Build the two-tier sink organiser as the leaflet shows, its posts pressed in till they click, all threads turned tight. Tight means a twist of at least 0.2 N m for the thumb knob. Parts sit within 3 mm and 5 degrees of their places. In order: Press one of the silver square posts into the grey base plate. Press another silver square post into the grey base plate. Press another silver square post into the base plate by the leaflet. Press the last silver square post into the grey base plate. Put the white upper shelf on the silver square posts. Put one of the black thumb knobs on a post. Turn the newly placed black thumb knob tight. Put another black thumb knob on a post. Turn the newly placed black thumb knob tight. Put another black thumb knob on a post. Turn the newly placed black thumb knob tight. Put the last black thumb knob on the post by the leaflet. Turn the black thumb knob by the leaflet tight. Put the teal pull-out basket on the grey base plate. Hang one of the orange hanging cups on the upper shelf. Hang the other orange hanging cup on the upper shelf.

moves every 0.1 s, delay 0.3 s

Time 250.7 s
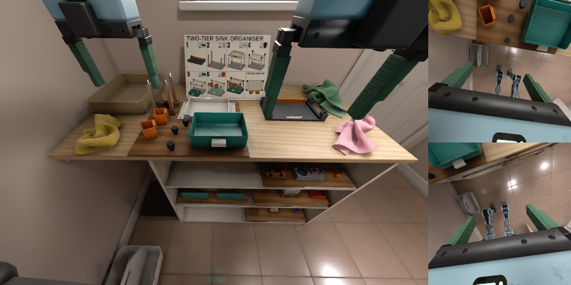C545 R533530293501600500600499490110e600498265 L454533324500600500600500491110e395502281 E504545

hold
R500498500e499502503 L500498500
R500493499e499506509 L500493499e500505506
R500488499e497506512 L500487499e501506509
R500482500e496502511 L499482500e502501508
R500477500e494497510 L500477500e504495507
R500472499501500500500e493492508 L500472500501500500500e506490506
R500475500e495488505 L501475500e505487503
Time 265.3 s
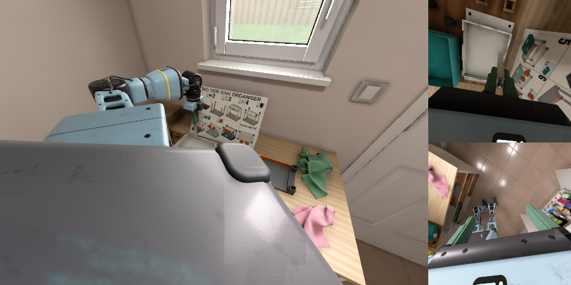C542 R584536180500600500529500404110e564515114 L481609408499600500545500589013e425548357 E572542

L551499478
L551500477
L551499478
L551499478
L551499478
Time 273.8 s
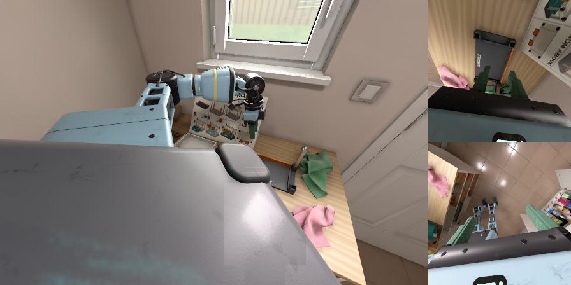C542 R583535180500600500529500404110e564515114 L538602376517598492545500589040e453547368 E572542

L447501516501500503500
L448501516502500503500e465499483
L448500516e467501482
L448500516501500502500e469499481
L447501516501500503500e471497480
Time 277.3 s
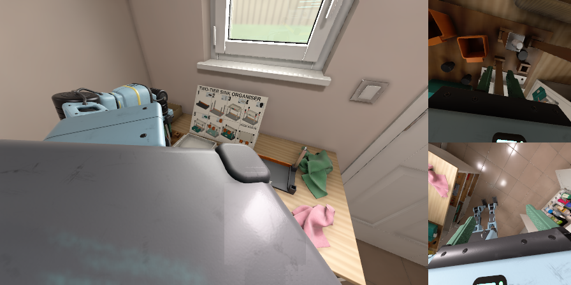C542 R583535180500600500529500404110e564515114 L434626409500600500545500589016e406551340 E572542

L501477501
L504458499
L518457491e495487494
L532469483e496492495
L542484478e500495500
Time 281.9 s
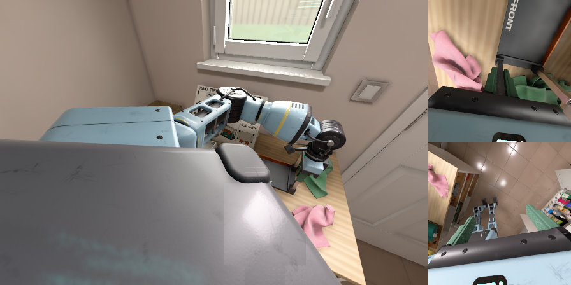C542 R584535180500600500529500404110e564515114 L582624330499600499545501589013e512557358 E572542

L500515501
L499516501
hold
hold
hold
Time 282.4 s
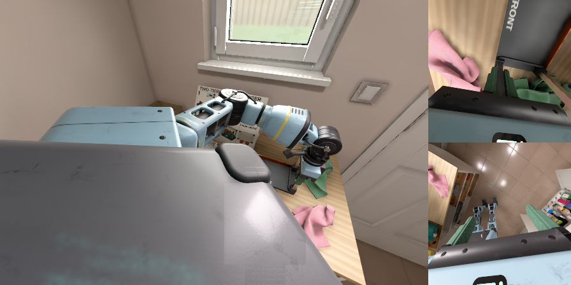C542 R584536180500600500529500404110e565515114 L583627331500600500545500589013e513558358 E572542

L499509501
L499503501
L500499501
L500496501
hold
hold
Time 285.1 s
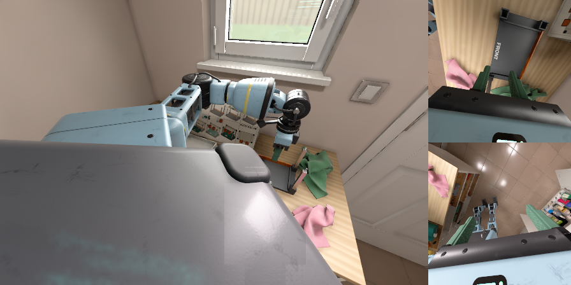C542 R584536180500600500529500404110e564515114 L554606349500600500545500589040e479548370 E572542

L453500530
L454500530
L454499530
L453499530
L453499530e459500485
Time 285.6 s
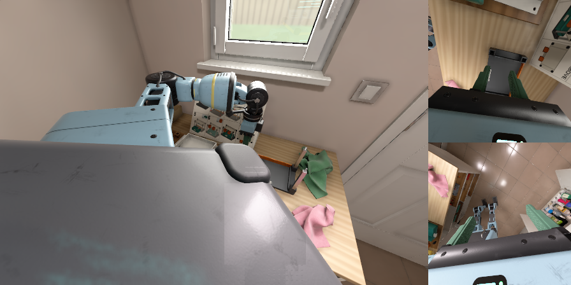C542 R584536180500600500529500404110e564515114 L526605368500600499545501589040e452547368 E572542

L453499530e464502484
L454499530e466501483
L453500531e470499483
L453500530e473499483
L453499530e475499483
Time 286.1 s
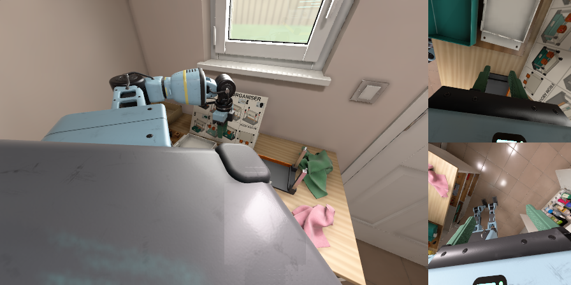C542 R584535180500600500529500404110e564515114 L504604383500600499545501589040e430547360 E572542

L453499530501500500500e481499486
L453499531e483499487
L453499531e487500489
L454499530e491500492
L454500529e494500495
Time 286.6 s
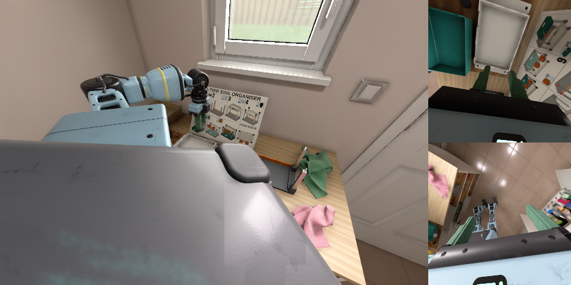C542 R584535180500600500529500404110e564515114 L478604399500600500545500589040e418546352 E572542

L454498530e496500497
L453500530
L454500530
L454499531
L455499530e512502511
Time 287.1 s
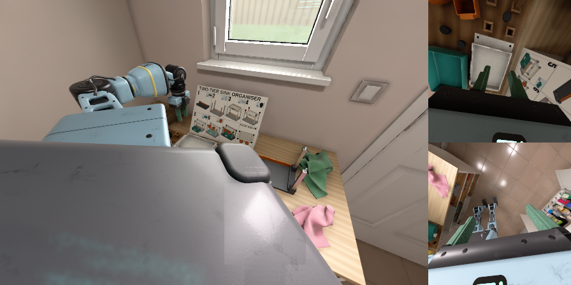C542 R584536180500600500529500404110e564515114 L453603416500600499545501589040e415546349 E572542

L457500528e516504514
L462500526
L472500520
L488499509501500500500
hold
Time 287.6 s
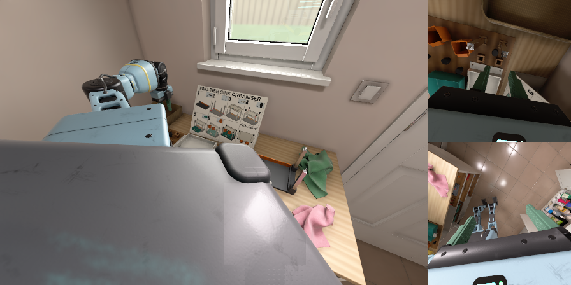C542 R584536180500600500529500404110e564515114 L430603432500600499545501589040e423547355 E572542

L500500501
L500500501
hold
hold
L501517500
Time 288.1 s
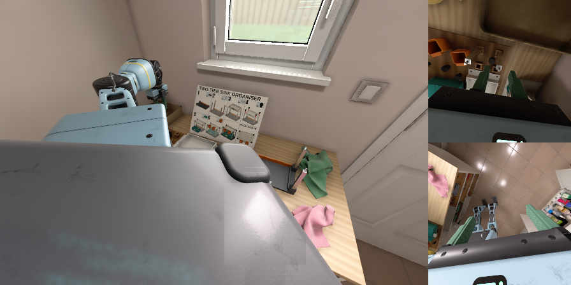C542 R584535180500600500529500404110e564515114 L426603434500600500545500589040e425547357 E572542

L501534499
L501539500
L500536501
L500533500
L500530500e506513503
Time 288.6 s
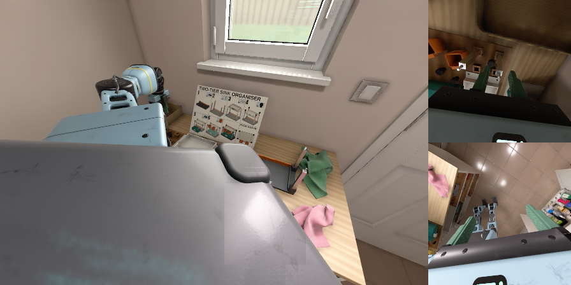C542 R584535180500600500529500404110e564515114 L427614434500600500545500589040e426550357 E572542

L500519500e504510503
Le502504501
hold
hold
L500500500500501500460
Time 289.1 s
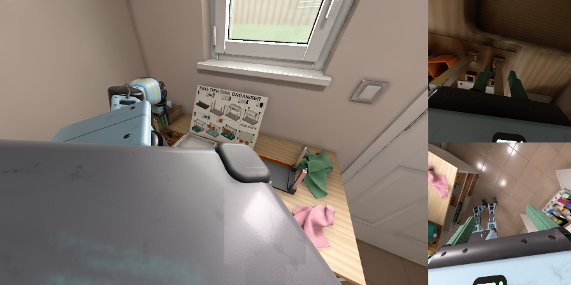C542 R583535180500600500529500404110e564515114 L427626434500600500545500589040e429555359 E572542

hold
L500500500500500500500
hold
hold
hold
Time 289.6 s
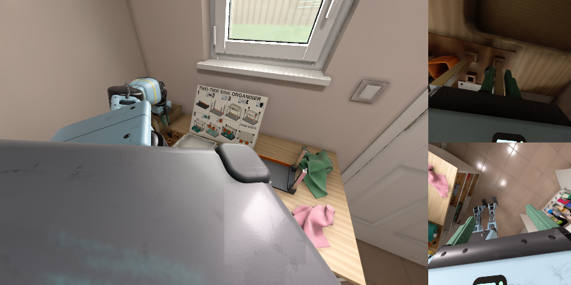C542 R583535180500600500529500404110e564515114 L426626434500600500545500589013e429554359 E572542

L501497501
L501478501
L504459499
L517458494
L530468487e482490488
L542482483e486496490
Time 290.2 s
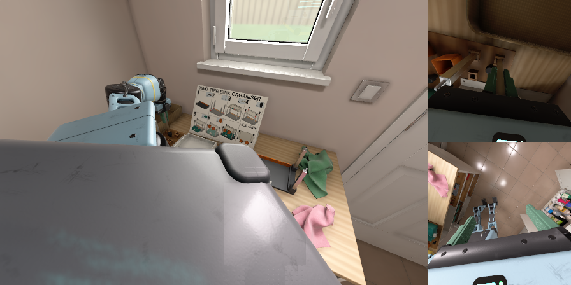C542 R583535180500600500529500404110e564515114 L427617434500600500546500589013e426551357 E572542

L547493481e492498495
L550499480e497498498
L550499479e500499500
L550499479e503499502
L550499480e506500504
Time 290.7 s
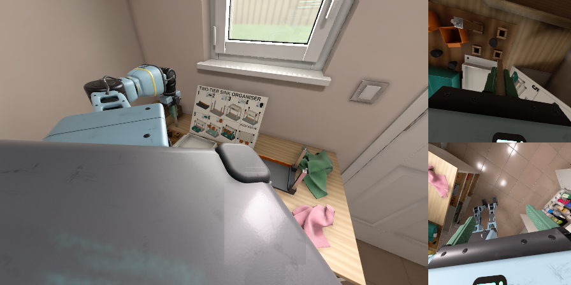C542 R584536180500600500529500404110e564515114 L449609425500600500545500589013e420548353 E572542

L549499481e511500509
L550499480e514500510
L550499480e515499510
L549500480e519501512
L550498480e523500514
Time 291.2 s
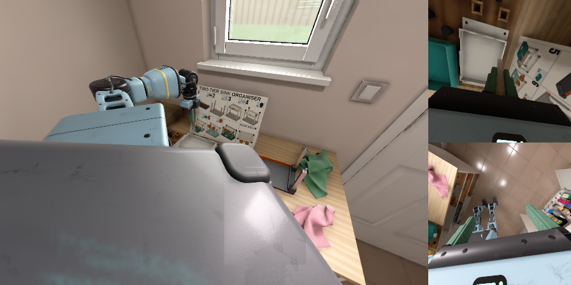C542 R584536180500600500529500404110e564515114 L476608413500600500545500589013e425547356 E572542

L549500480e524501513
L550498480
L550499480
L549499480
L550499480
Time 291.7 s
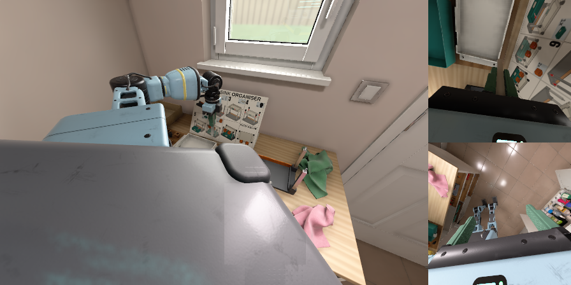C542 R584536180500600500529500404110e564515114 L503608402500600500545500589013e437548363 E572542

L550499480
L550500480
L548501481
L544505482
L531517487
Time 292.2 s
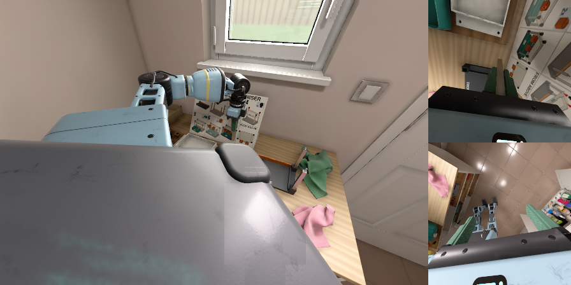C542 R584535180500600500529500404110e564515114 L530608391500600500545500589013e456548369 E572542

L517526493500500500500
L506519498
L502507500
hold
hold
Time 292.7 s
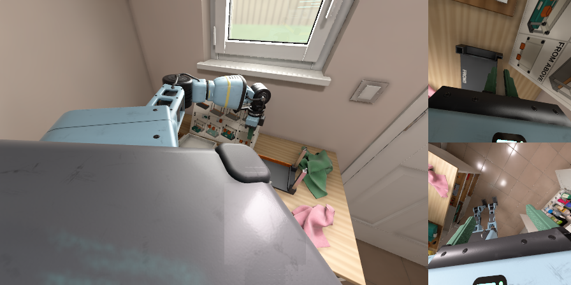C542 R584536180500600500529500404110e564515114 L544616385500600500545500589013e469550370 E572542

L499505498
L499510498
L499512499
L499513499
L500516499
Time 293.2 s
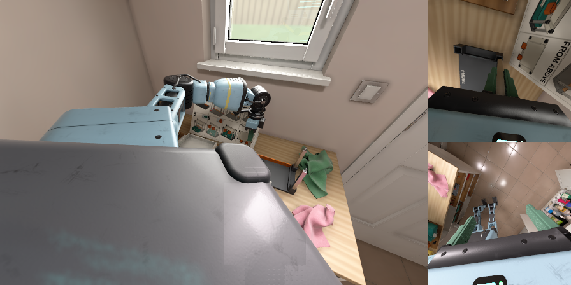C542 R584536180500600500529500404110e564515114 L544618385500600500545500589013e469551370 E572542

L500518500e504500500
L500515500
L501511500500499500500
L500510500
L500512500
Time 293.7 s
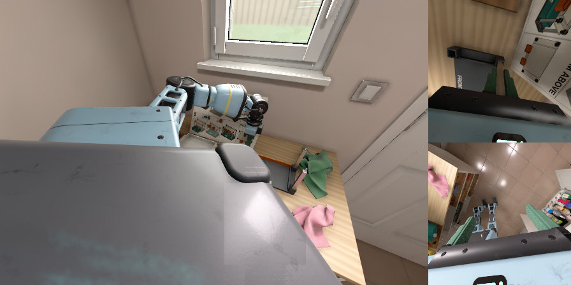C542 R584536180500600500529500404110e564515114 L544627384500600500545500589013e471552370 E572542

L500512500500500500500
hold
hold
hold
L500507500
L500502499
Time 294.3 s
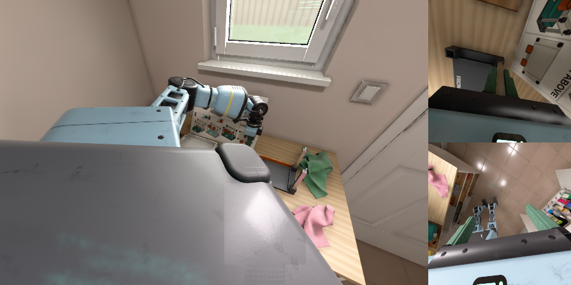C542 R584536180500600500529500404110e565515114 L544627385500600500545500589013e472552371 E572542

L500499499
L500497499
L500496499
hold
hold
hold
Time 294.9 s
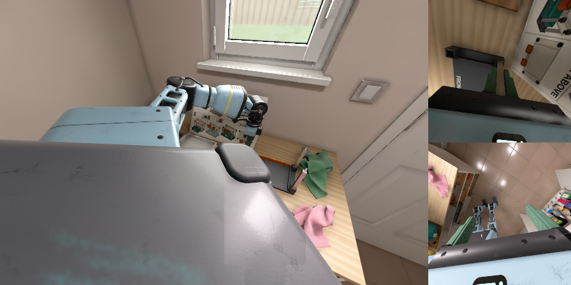C542 R584536180500600500529500404110e564515114 L544627384500600500545500589013e471552370 E572542

L500502500
L500504500500500500527
L500503500500500500500
hold
hold
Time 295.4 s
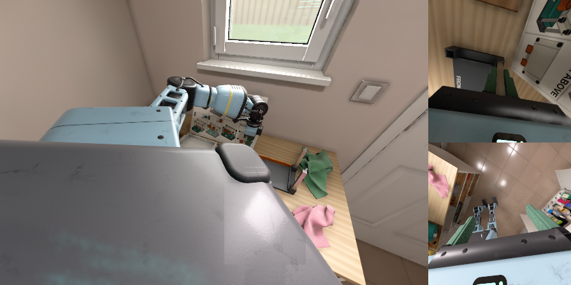C542 R584536180500600500529500404110e564515114 L544627384500600500545500589023e471552370 E572542

L500499500
L500479500
L498456500
L487449503
L473458506
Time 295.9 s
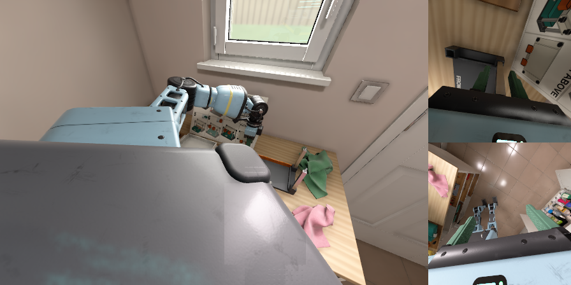C542 R584536180500600500529500404110e564515114 L544624384500600500545500589040e470551370 E572542

L459476510
L449491513
L445499514
L444499514e454500487
L445499514e457504485
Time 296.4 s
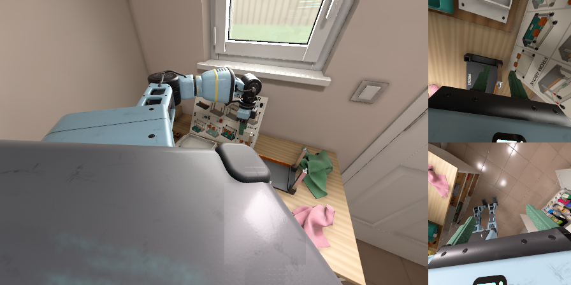C542 R584536180500600500529500404110e564515114 L528606388500600500545500589040e453547368 E572542

L445499514e459504482
L446499514
L445500513
L445498514
L445498514
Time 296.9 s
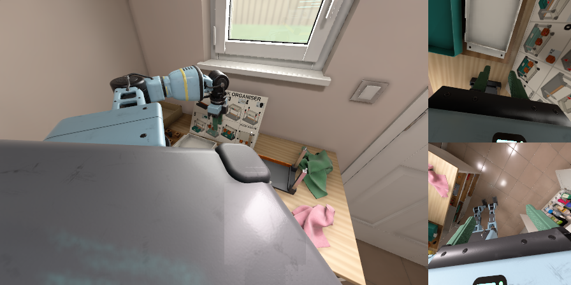C542 R584535180500600500529500404110e564515114 L498605396500600500545500589040e430548360 E572542

L445499514e474501479
L445499513e477503480
L445499513e481502483
L445498514e484500485
L444499514e486499485
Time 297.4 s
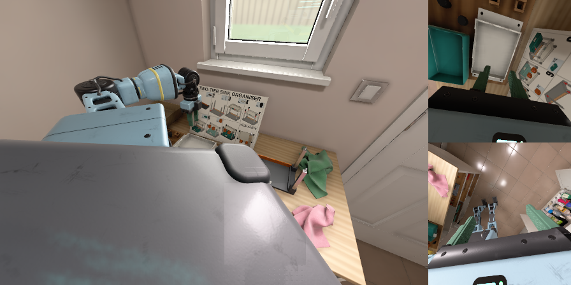C542 R583535180500600500529500404110e564515114 L467604404500600500545500589040e414547349 E572542

L445499514e489499488
L446498514e492500491
L445499513e494500493
L445500513e497499496
L449498512e500499501
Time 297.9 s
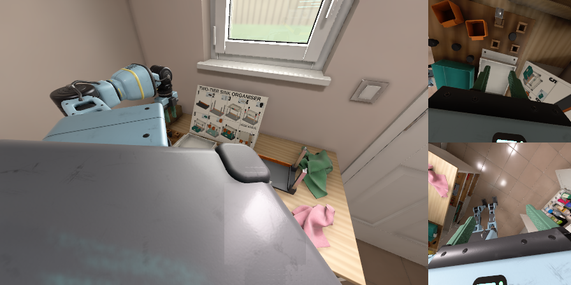C542 R584535180500600500529500404110e564515114 L438603412500600500545500589040e407548342 E572542

L469499508
L489500503
hold
hold
L501517500500500500500
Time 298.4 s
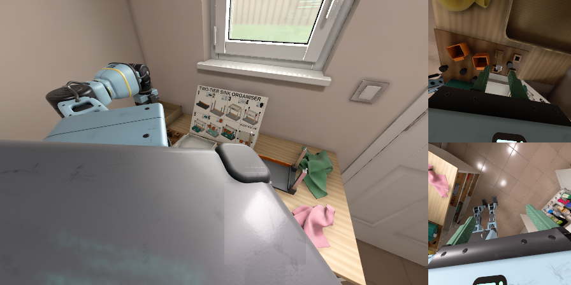C542 R584535180500600500529500404110e564515114 L418603417500600500545500589040e407548341 E572542

L502534499
L502539500
L501536500e502515501
L500534500e503516502
L500531500e503513501
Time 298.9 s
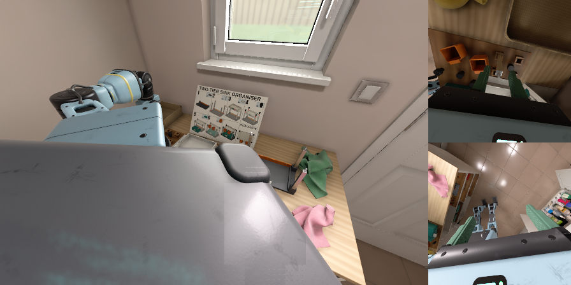C542 R584535180500600500529500404110e564515114 L418614417500600500545500589040e407551341 E572542

L500520500
hold
hold
L500500500500501500460
hold
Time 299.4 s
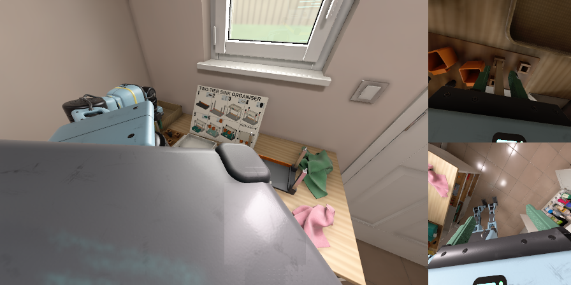C542 R584536180500600500529500404110e564515114 L418627417500600500545500589040e409557342 E572542

L500500500500500500500
hold
hold
hold
hold
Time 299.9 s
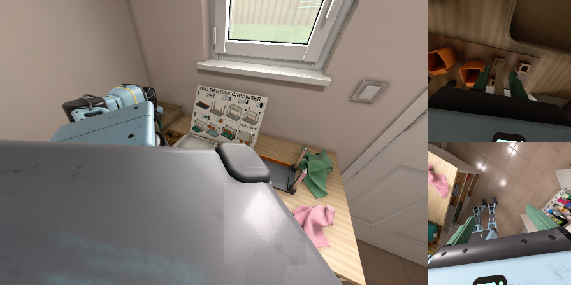C542 R584536180500600500529500404110e564515114 L418627417500600500545500589029e408556342 E572542

hold
L501496501
L501478500
L504459499e494485494
L516458492e492486492
L528468484e491489489
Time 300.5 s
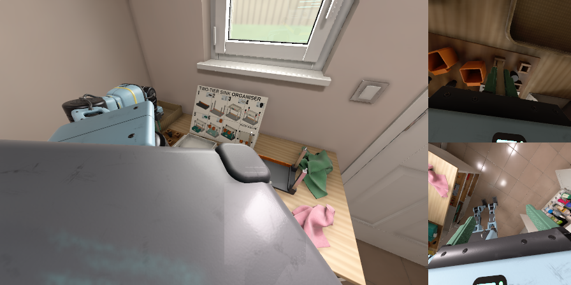C542 R584536180500600500529500404110e564515114 L418625417500600499545501589013e408554342 E572542

L539483479e493493491
L545494477e496497495
L547499476e499499499
L548500475
L548500474
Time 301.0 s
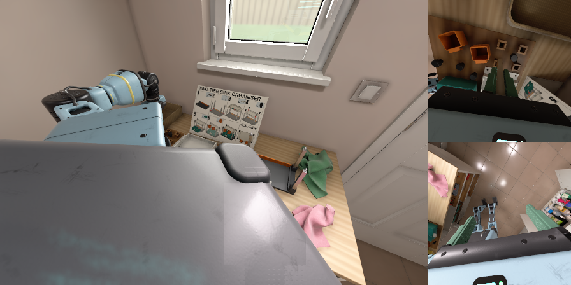C542 R583535180500600500529500404110e564515114 L432609410500600500545500589013e404549338 E572542

L547500474e504502505
L547499475e507503509
L548499476e510502513
L547499476e514500516
L548500475e517500518
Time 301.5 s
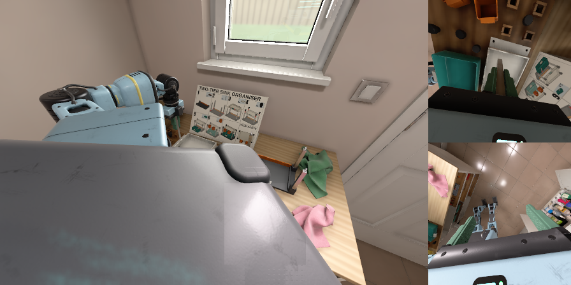C542 R583535180500600500529500404110e564515114 L457608396500600500545500589013e406549340 E572542

L548500475e520500520
L547498476e522500521
L546499476e525500522
L547500475e531501524
L548500475
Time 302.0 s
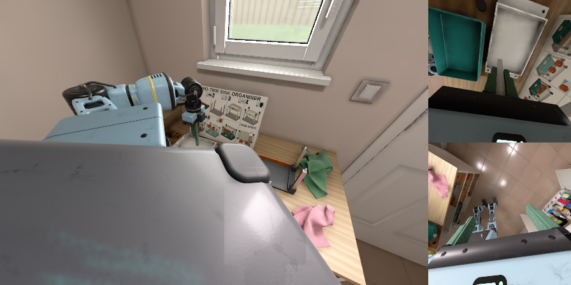C542 R583535180500600500529500404110e564515114 L483608382500600500545500589013e415549349 E572542

L548499475
L547499475
L547499475
L546502476
L543506478
